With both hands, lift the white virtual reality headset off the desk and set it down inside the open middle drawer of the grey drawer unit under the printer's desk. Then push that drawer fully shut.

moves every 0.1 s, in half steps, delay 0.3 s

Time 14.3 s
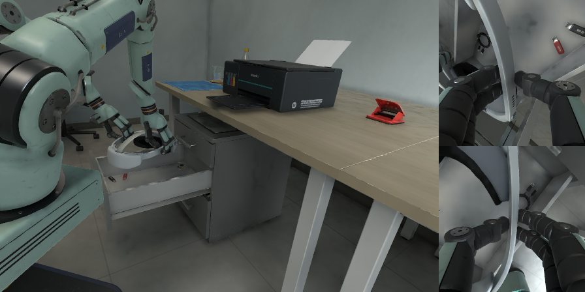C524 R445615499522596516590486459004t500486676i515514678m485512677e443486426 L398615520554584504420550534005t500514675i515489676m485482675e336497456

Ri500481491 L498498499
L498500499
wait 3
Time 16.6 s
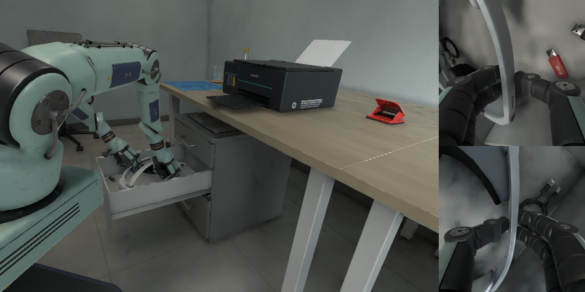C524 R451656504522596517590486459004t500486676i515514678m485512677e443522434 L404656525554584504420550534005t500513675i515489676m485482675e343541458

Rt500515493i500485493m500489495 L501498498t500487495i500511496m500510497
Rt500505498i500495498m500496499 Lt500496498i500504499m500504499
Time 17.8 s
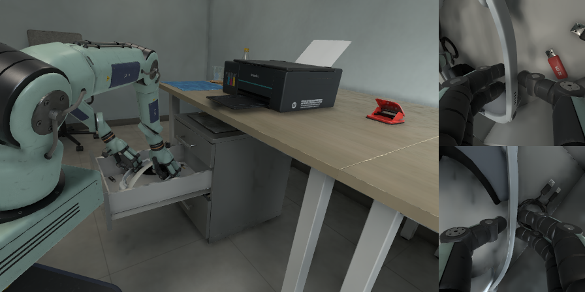C524 R451656504523596517590486459018t500479676i515520678m485518678e442522434 L404656525554584504420550534021t500522675i515481677m485475676e343542458

hold
Li500499500m500502500
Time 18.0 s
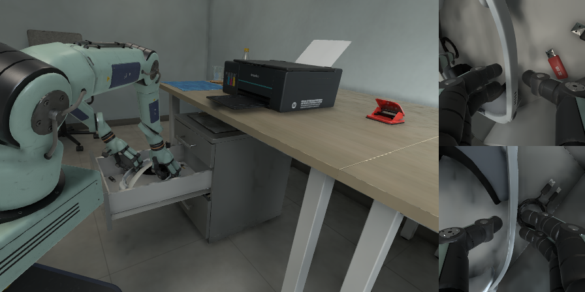C524 R451656504522596516590486459029t500473676i515525678m485524678e443523434 L404656525554584504420550534033t500528676i515475678m485470678e343542458

Lm500503500
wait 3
R498496499 L498498499
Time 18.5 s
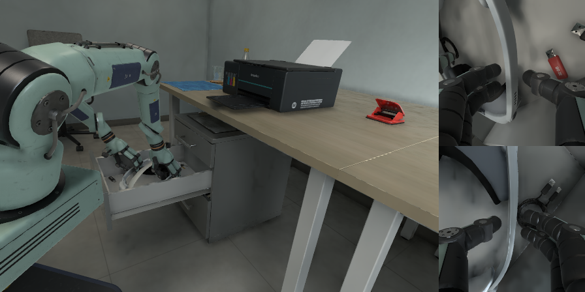C524 R451656504522596516590486459032t500472676i515526678m485526678e443523434 L404656525554584504420550534033t500528677i515474678m485472678e343542458

R495482496 L490484500
R492462494 L478466499e493452510
R487442490 L468450499e484434511
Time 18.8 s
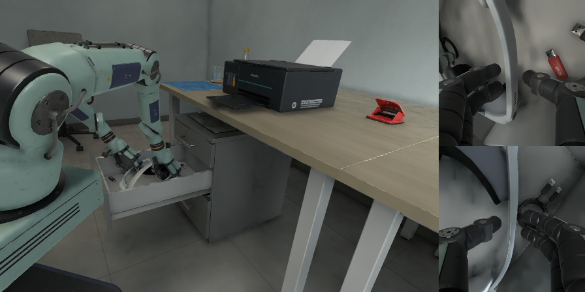C524 R451656504522596516590486459032t500472676i515526678m485526678e443523434 L404656525554584504420550534032t500528677i515474678m485473678e343542458

R479432484 L465444496
R462432471 L468444493
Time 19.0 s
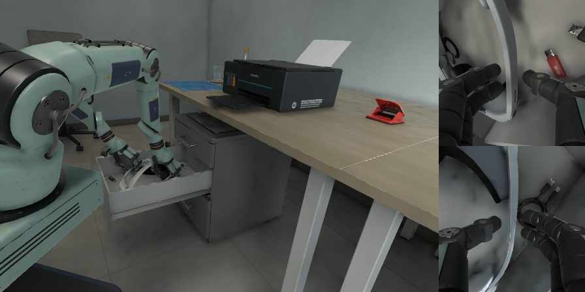C524 R451653504522596517590486459032t500472676i515526678m485526678e443521434 L403654525554584504420550534032t500528677i515474678m485473678e342540458

R444438455498498499500e465418486 L476450489
R428446446498492496500e449422484 L482456487
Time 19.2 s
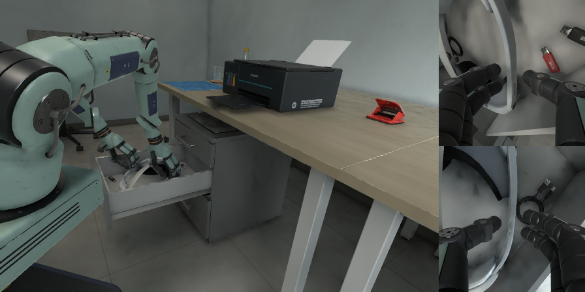C524 R449647502522596517590487459032t500472676i515526678m485526678e442515434 L399648525554584504420550534032t500528677i515474678m485473678e340532459

R419456438498484493500e430430482 L484460485
R416466436497476490500e415438480 L485464486
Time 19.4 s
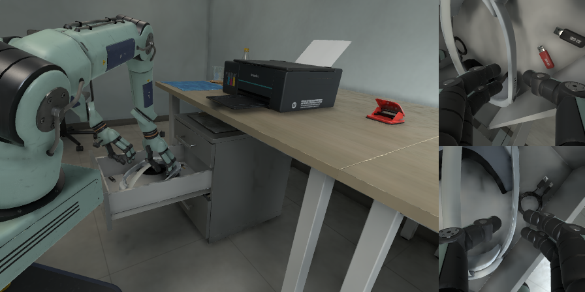C524 R444640499522596517590487459032t500472676i515527678m485526678e440506433 L396642524554584504420550534032t500528677i515474678m485473678e337524460

R416470436497472488500e407448477 L486468489
R420474440495468486500e409456474 L488470493
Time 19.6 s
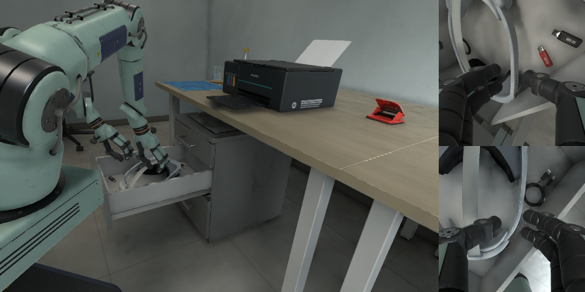C524 R436634493523596518592485463032t500472676i515527678m485526678e435497431 L394638522554584504420550534032t500528677i515474678m485473678e335518460

R427478444496466485500e413466472 L485474496
R436482452496466485500e421474472 L484478498
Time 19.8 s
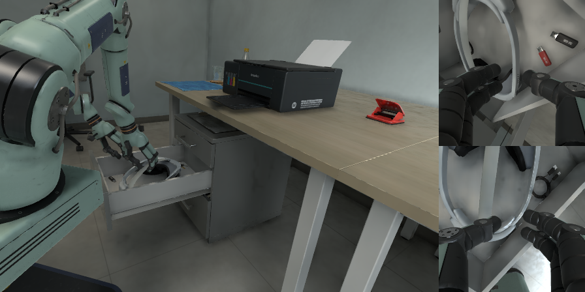C524 R427630486525595520594481473032t500472676i515527678m485526678e425490429 L392634521554584504420550534032t500528677i515474678m485473678e333513460

R444484458495468484500 L482480501
R451488463495468484500 L482482504
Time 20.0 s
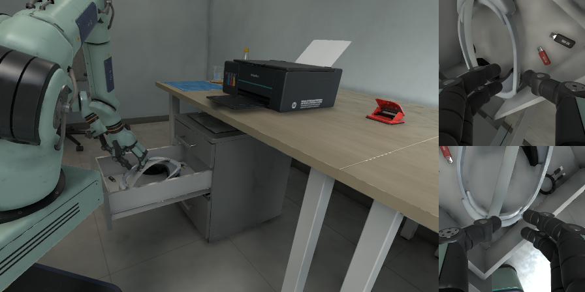C524 R418628480527594522596476485032t500472676i515527678m485526678e415485426 L391631520554584504420550534032t500528677i515474678m485473678e332509460

R455490466495466484500 L482484504
R457492470493466482500 L483486502
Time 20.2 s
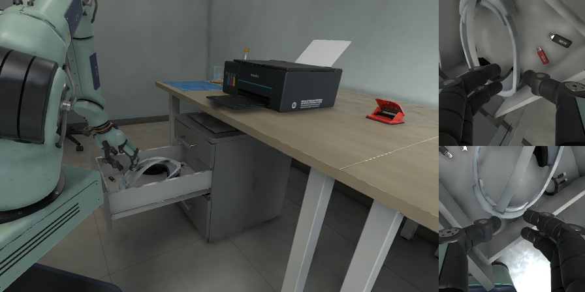C524 R412626475529592524595470497032t500472676i515527678m485526678e406482423 L389629520554584504420550534032t500528677i515474678m485473678e330507459

R461494473493468482500 L484486505
R465496473493468482500 L484484505
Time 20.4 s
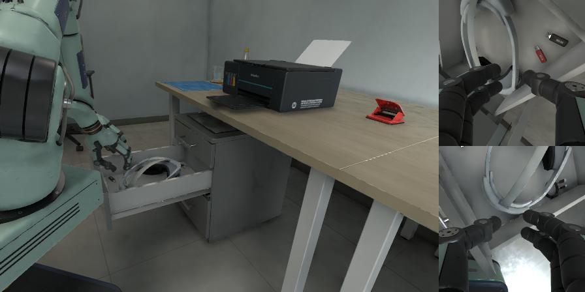C524 R407624471532591526593465510032t500472676i515527678m485526678e398480420 L387627521554584504420550534032t500528677i515474678m485473678e329505459

R467498475493468482500 L484484505
R468500476493468482500 L485486504
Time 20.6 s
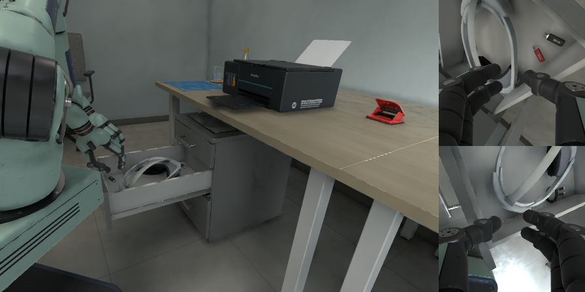C524 R402624468534589528588459522032t500472676i515527678m485526678e392479417 L385625521554584504420550534032t500528677i515474678m485473678e328504459

R470502477492468481500 L484486505
R471504478492470481500 L482484504
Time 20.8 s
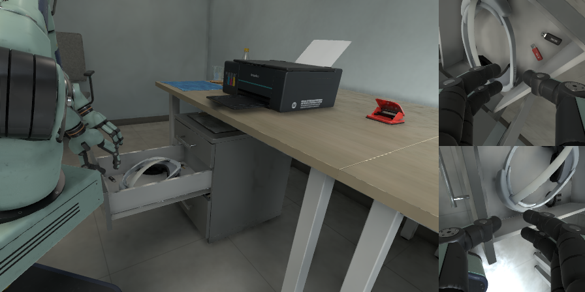C524 R399623465537588531582454534032t500472676i515527678m485526678e386479414 L383624521554584504420550534032t500528677i515474678m485473678e327503459

R470508480492470481500 L482484504
R471512478492470481500 L483484502
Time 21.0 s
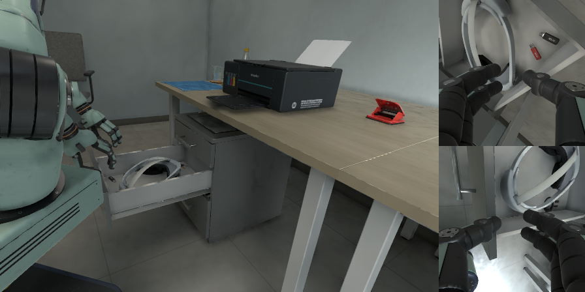C524 R395623463539586533574450545032t500472676i515527678m485526678e381480412 L382622522554584504420550534032t500528677i515474678m485473678e326502459

R471516478490470480500 L482482504
R471520478491470478500 L481480505
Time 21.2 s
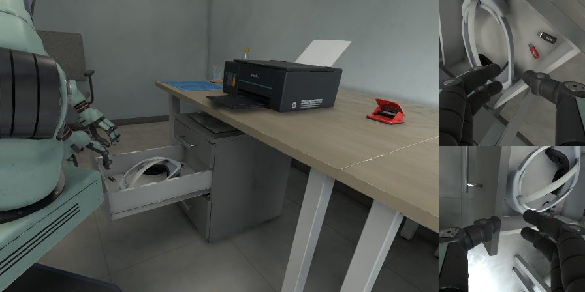C524 R392624460541584535565446554032t500472676i515527678m485526678e377481410 L380620522554584504420550534032t500528677i515474678m485473678e325500459

R471526478491470478500 L479480504
R470532480490470480500 L479480501
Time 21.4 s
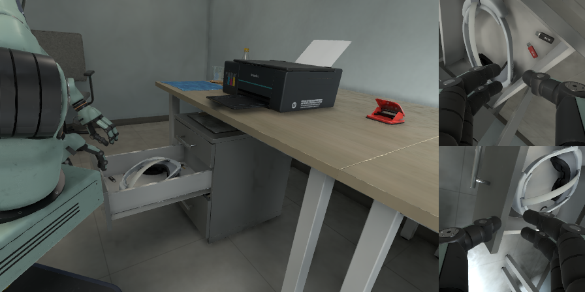C524 R389625458543582537554444563032t500472676i515527678m485526678e372483407 L378619523554584504420550534032t500528677i515474678m485473678e323499458

R470538480490472480500 L478478503
R473544479492476481500 L478478506
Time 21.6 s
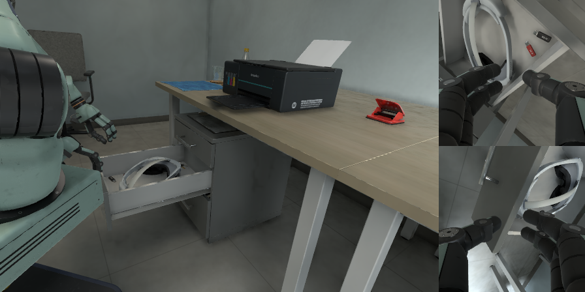C524 R386627456545580539541442570032t500472676i515527678m485526678e367486405 L376617523554584504420550534032t500528677i515474678m485473678e322498458

R476546482493478482500 L479478504
R482548487492482487500 L482480504
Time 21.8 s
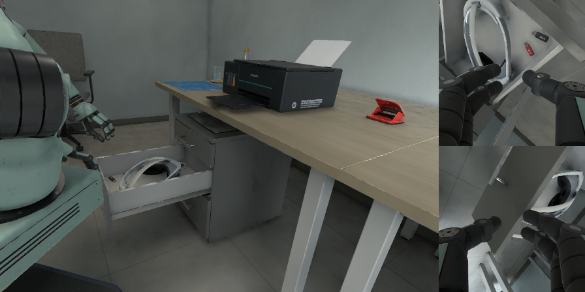C524 R383631454547578541529443577032t500472676i515527678m485526678e362490403 L373614524554584504420550534032t500528677i515474678m485473678e321496458

R489548492494488491500 L483482502
R497546498496494495500 L488490503
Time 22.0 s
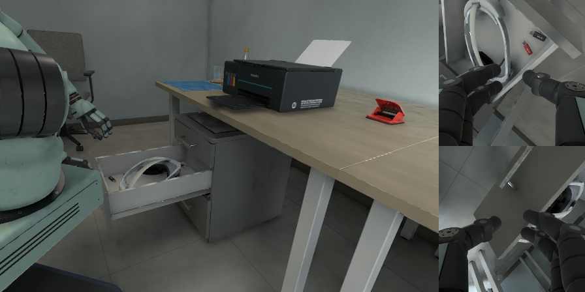C524 R380636452549576543518443580032t500472676i515527678m485526678e358496401 L371612524554584504420550534032t500528677i515474678m485473678e319494457

R503540500 L493494502
R504522501
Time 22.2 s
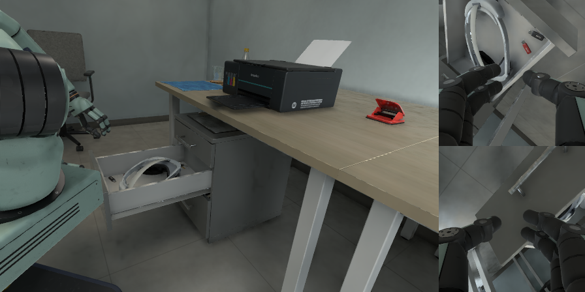C524 R378641451550575544510445583032t500472676i515527678m485526678e354502400 L369610525554584504420550534032t500528677i515474678m485473678e318493457

L500498500
hold
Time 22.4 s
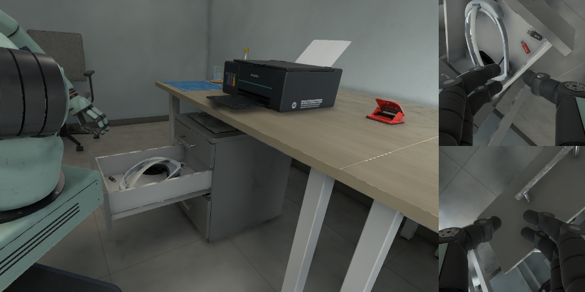C524 R378646450551574544508446584032t500472676i515527678m485526678e353507400 L368609525554584504420550534032t500528677i515474678m485473678e317492456

R502500501
hold
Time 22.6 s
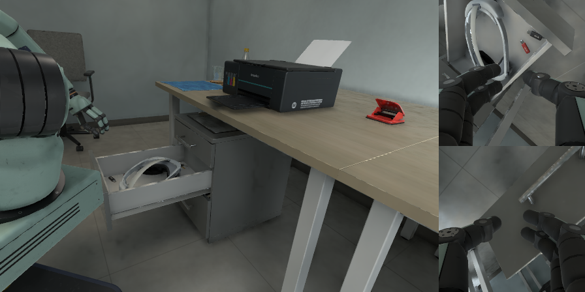C524 R378648450551574544508446583032t500472676i515527678m485526678e352510401 L367609525554584504420550534032t500528677i515474678m485473678e317492456

R500500500
R506500505
R519500512501498498500
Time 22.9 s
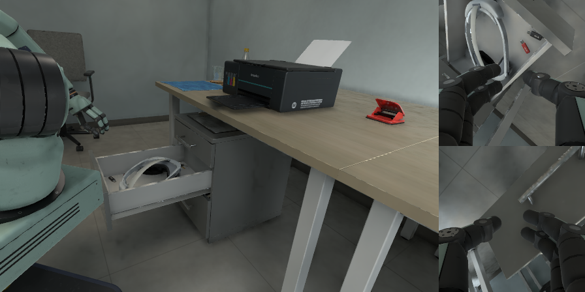C524 R378648450550574544508446583032t500472676i515527678m485526678e353510401 L367609525554584504420550534032t500528677i515474678m485473678e317492456

R534500521
R543500525504498498500
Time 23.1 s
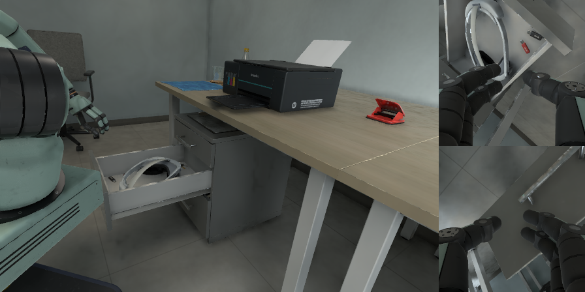C524 R379648450550575544508446583032t500472676i515527678m485526678e353510401 L367609525554584504420550534032t500528677i515474678m485473678e317492456

R553500533
R567502538504500495500m500504501
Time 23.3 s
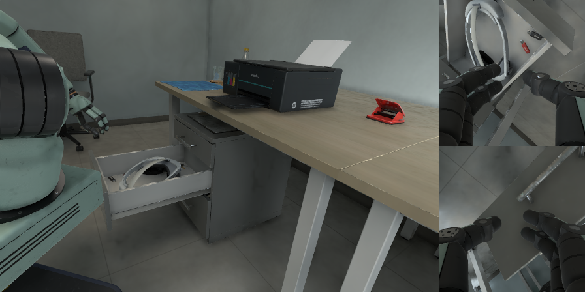C524 R380648452550574544507445583032t500472676i515527678m485526678e353510401 L367609525554584504420550534032t500528677i515474678m485473678e317492456

R580502543504500495500m500505502
R585502547505500496500m500506502e527520531 L500500500
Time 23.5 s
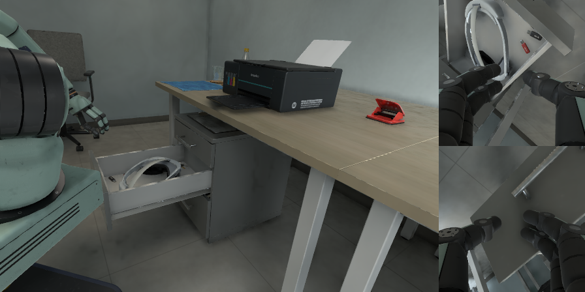C524 R384648455550573546506444583030t500472676i515527678m485523677e354511402 L367609525554584504420550534032t500528677i515474678m485473678e317492456

R590502550505498496500m500507503
R593502556506498495500
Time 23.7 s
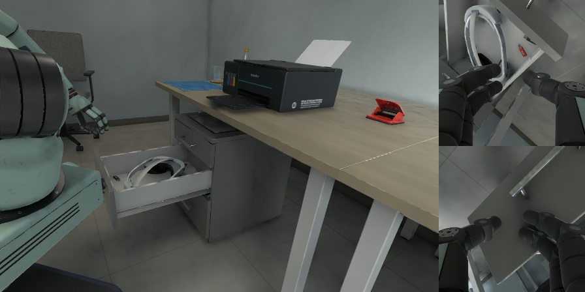C524 R390648458551572547505443582030t500472676i515527678m485522676e355512404 L367609525554584504420550534032t500528677i515474678m485473678e317492456

R595502557505498494500m500507502
R595502557505498494500m500507502
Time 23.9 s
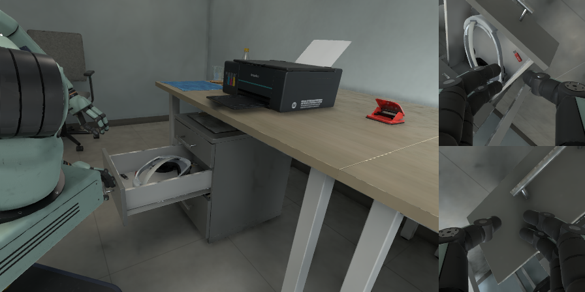C524 R399648463552571548504442581030t500472676i515527678m485523677e358514407 L367609525554584504420550534032t500528677i515474678m485473678e317492456

R595502557506498495500m500508502 Le512500501
R595500557506498495500 L503500500
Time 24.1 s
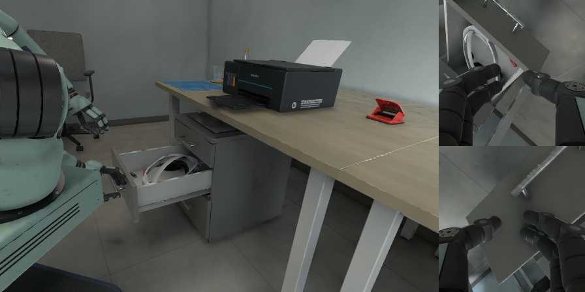C524 R409649469553569550502440580031t500472676i515527678m485524678e361516410 L367609525554584504420550534032t500528677i515474678m485473678e317492456

R595500557506498495500m500508502 L503500500
R595500557506498495500m500509502e553528535
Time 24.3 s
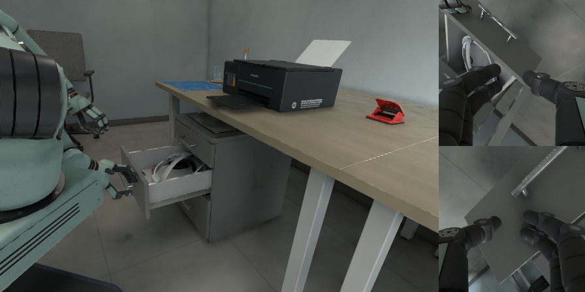C524 R418649475554567551500439579031t500472676i515527678m485524678e365519413 L367609525554584504420550534032t500528677i515474678m485473678e317492456

R594500558506498495500e553530533 Le500500500
R594500558506498495500e569526538
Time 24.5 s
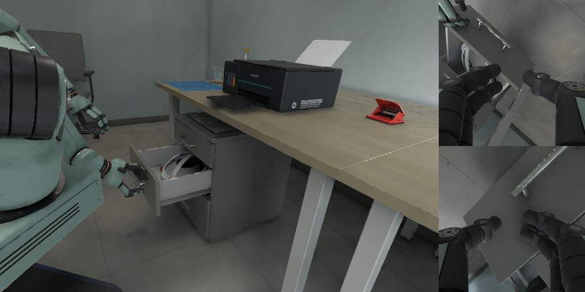C524 R428649481555565553498438578031t500472676i515527678m485524678e369522417 L367609525554584504420550534032t500528677i515474678m485473678e318492456

R591500556506498495500m500509502e583516540
R586500552505498496500
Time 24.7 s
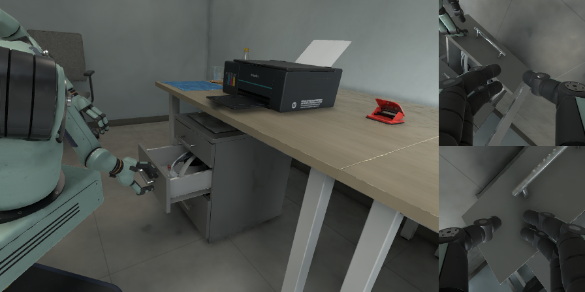C524 R438649486555563555497436577031t500472676i515527678m485525678e375525421 L367609525554584504420550534032t500528677i515474678m485473678e318492456

R578500549505498496500
R572498547505498496500m500508502
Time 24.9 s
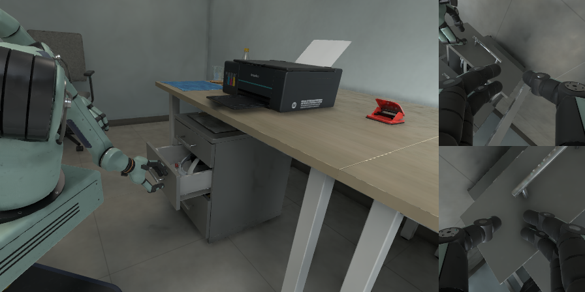C524 R448649492556561556495435576031t500472676i515527678m485525678e382527425 L367609525554584504420550534032t500528677i515474678m485473678e319492456

R566500542504498495500
R559500538504498495500e538526509
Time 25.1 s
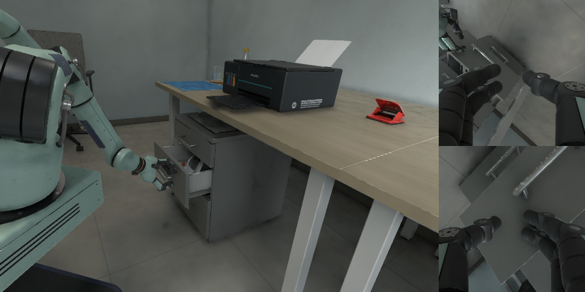C524 R457650498557559557494434575032t500472676i515527678m485527678e390529428 L368609525554584504420550534032t500528677i515474678m485473678e319492456

R553500533504498498500m500506502e537524508
R545500529504498498500
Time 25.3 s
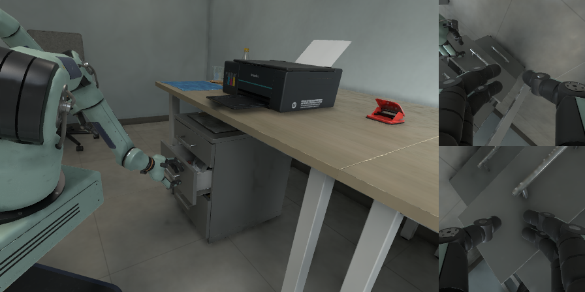C524 R464650502557558558492433574032t500472676i515527678m485527678e397531430 L368609525554584504420550534032t500528677i515474678m485473678e318492456

R539500525
R534500521502500497500m500504502
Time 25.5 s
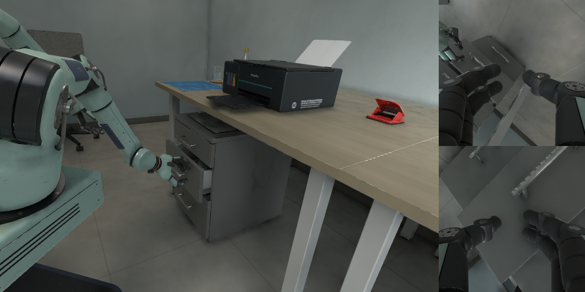C524 R471650506558556559491432573033t500472676i515527678m485528678e401534431 L368609525554584504420550534032t500528677i515474678m485473678e319492456

R527500518m500502501
R520502510m500496499
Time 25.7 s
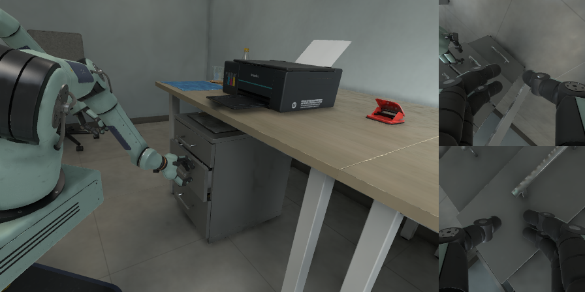C524 R476650509558555560490431572033t500472676i515527678m485529679e405536432 L368609525554584504420550534032t500528677i515474678m485473678e318492456

R521502509500500500500m500497499
L500500500
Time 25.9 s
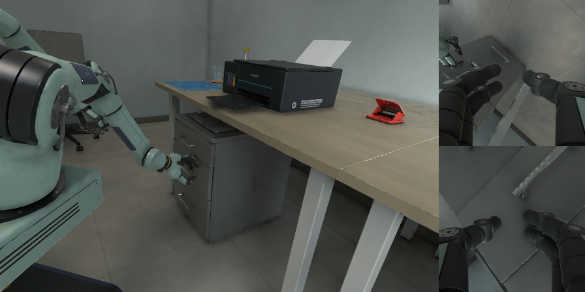C524 R480650512559554561489431572035t500472676i515527678m485532680e408538433 L368609525554584504420550534032t500528677i515474678m485473678e319492456

Rm500501502 L503500500
Rm500503503
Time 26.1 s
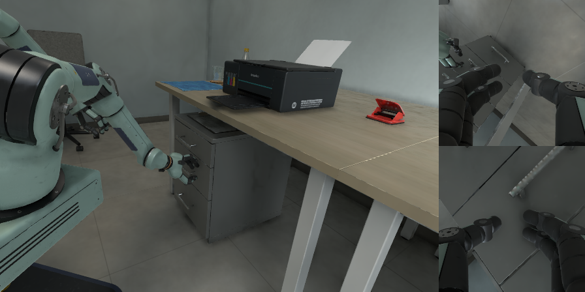C524 R480649513558553562488431571033t500472676i515527678m485528678e408539433 L367609525554584504420550534032t500528677i515474678m485473678e318492456

R517504498
R507500490t500496500i500504500m500509504 L502500501t500503500i500496500m500497500
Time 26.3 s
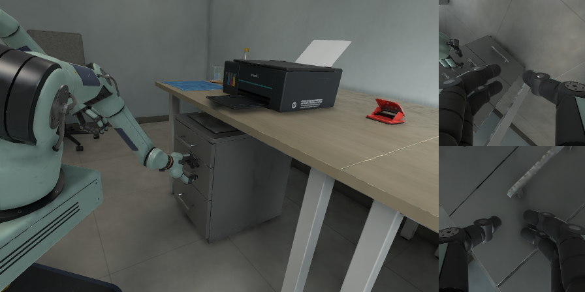C524 R480649514558552562487431571031t500472676i515527678m485525676e409539433 L367609525554584504420550534032t500528677i515474678m485473678e318492456

R494490478t500492500i500508500m500515504 Lt500507500i500492500m500493500
R473478467t500490500i500510500m500519502 Lt500510500i500490500m500490500
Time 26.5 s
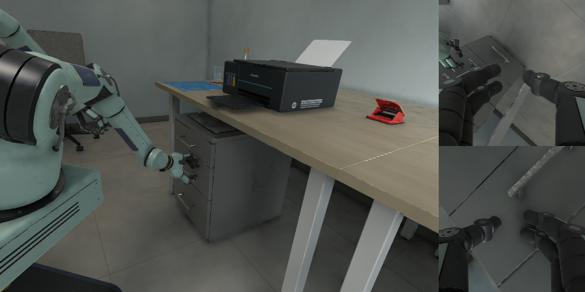C524 R481649514558552562487431571031t500472676i515527678m485524676e409539433 L367609525554584504420550534032t500528677i515474678m485473678e318492456

R447468460t500489500i500511500m500521500e448456493 L496498499t500511500i500489500m500489500
R441464455t500489500i500511500m500511499e435452486 Lt500511500i500489500m500489500
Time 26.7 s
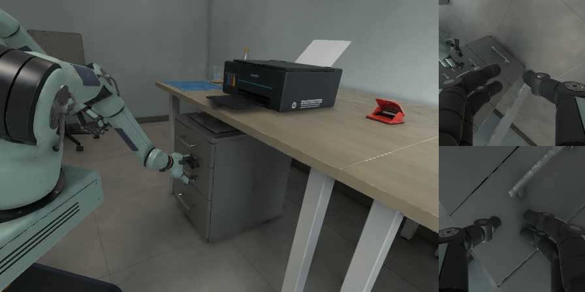C524 R481649513559552562487431571033t500471676i515527678m485525677e408539433 L368609525554584504420550534033t500529677i515473678m485473678e319492456

R439458454t500489500i500512500m500506499 L496500499t500511500i500489500m500489500
R445458456t500489500i500512500m500505499 Lt500511500i500488500m500488500
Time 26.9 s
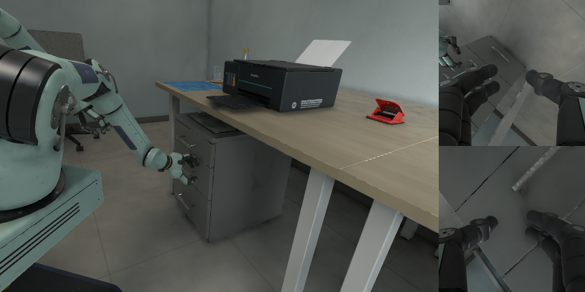C524 R479647509559553561488431571048t500465676i515533678m485537680e406535433 L368609525554584503420550534045t500535677i515467678m485467678e319492457

R455462461t500489500i500512500m500508499 Lt500511500i500488500m500488500
R464468468t500492500 L500500500t500508500
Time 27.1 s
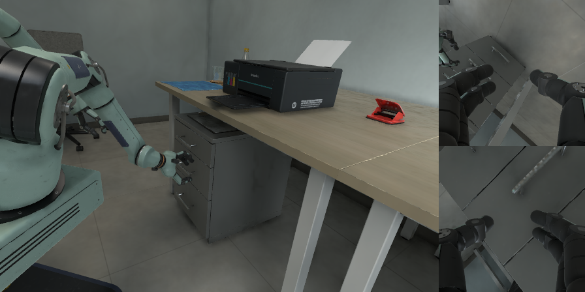C524 R473643505558553561488431571063t500458676i515540678m485547679e400530431 L368609525554584504420550534059t500542677i515460678m485460678e319492456

R471472473 Li500495500
R481480478m500501500 L503500500
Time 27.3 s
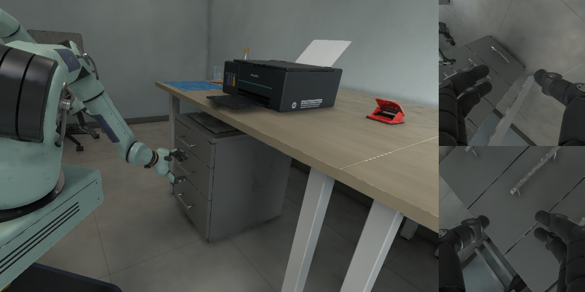C524 R466639500558553562488431571075t500451676i515547678m485549679e394524430 L367609525554584504420550534073t500549677i515453678m485453678e318492456

Re483494492 Lm500499500
R498498499
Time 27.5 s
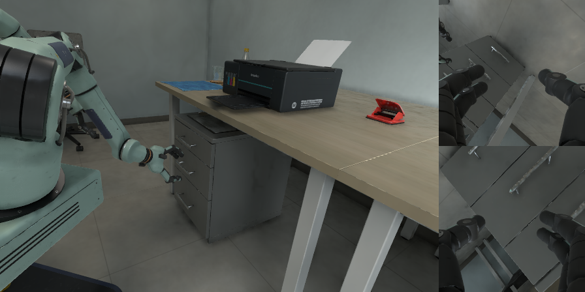C524 R462635497558553561488431571087t500445677i515554678m485554678e390519428 L367609525554584504420550534085t500555677i515447678m485447678e318492456

hold
hold
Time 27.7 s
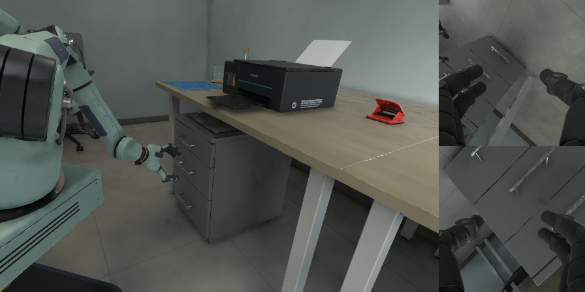C524 R460633494558553561488431571089t500443677i515555678m485555678e388516427 L367609525554584504420550534088t500556677i515445678m485446678e318492456

hold
hold
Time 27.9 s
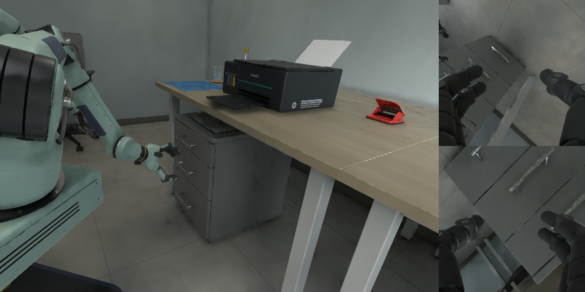C524 R460632494558553561488431571089t500443676i515555678m485555678e387516427 L368609525554584504420550534089t500556677i515445678m485445678e318492456

hold
hold
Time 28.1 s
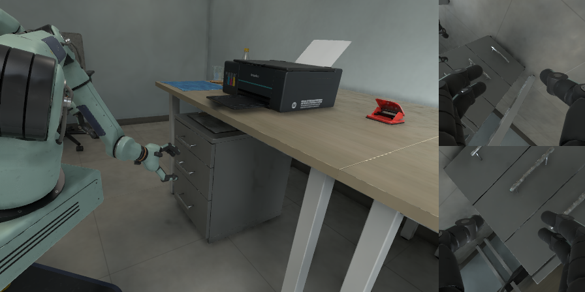C524 R459632494559553561488431571089t500443676i515555678m485555678e387516427 L368609525554584504420550534089t500556677i515445678m485445678e318492456

hold
hold
